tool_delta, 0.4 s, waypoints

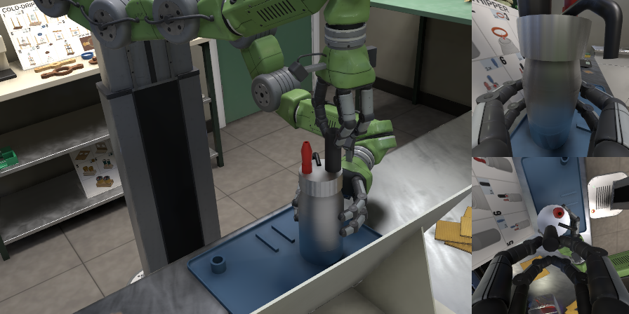R 139 389 718, 0 100 0, -37 0 93, 20, tips 18 -17 146, 18 19 146, -18 6 145, -18 -3 146. L 103 549 711, -56 14 -82, -82 0 57, 72, tips 19 45 146, 18 -43 146, -18 -43 147, -18 46 147. Base. Camera 638, -5 50 86, 100 9 0

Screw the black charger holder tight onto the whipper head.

R505487499500499596485t500526487i500464480m500466476r500534475 L500500500500500500485t500482498i501529494m501529495r501472497 B500500500
